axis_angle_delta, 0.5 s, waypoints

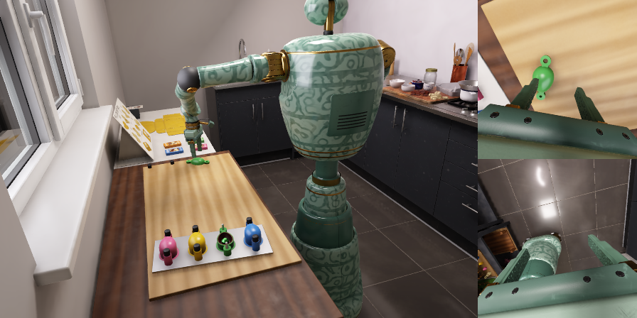R 435 -279 104, 0 0 -100, 0 -100 0, 110. L 273 536 86, -1 -2 -100, -87 49 0, 68. Base. Camera -1223 703 695, 89 -22 -40, -27 -96 -6

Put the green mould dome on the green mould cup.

right position: 0.0 0.0 0.0
left position: 3.5 -0.6 -1.3; rotation: 0.55 -0.27 0.79 3.1
base: 0.0 0.0 0.0
